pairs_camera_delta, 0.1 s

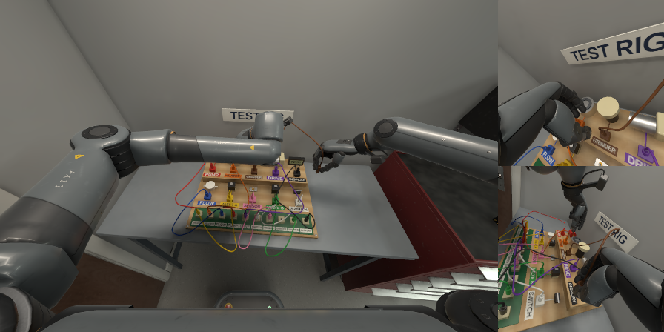R 255 5 596, -22 71 67, -76 -55 34, 3, tips 17 36 123, 24 57 125, 6 54 125, -14 43 56. L 13 -59 641, 12 55 83, 70 55 -46, 27, tips 17 -25 123, 25 -69 125, 6 -68 125, -13 -40 67. Base. Head 0 49. Camera 642, 0 -66 -75

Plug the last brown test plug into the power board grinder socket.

R: position x=+0 y=+0 z=+0 grip=-3 thumb thumb_x=+1 thumb_y=+16 thumb_z=-5 index index_x=-1 index_y=-9 index_z=-3 middle middle_x=+0 middle_y=-9 middle_z=-5 ring ring_x=+0 ring_y=+0 ring_z=+0 | L: position x=+0 y=-11 z=-5 rotation rx=-5.2 ry=+6.7 rz=+3.8 grip=-1 thumb thumb_x=+0 thumb_y=-1 thumb_z=+1 index index_x=+0 index_y=-1 index_z=+0 middle middle_x=+0 middle_y=-1 middle_z=+0 ring ring_x=+0 ring_y=+0 ring_z=+0 | base forward=+0 left=+0 turn_left=+0.0
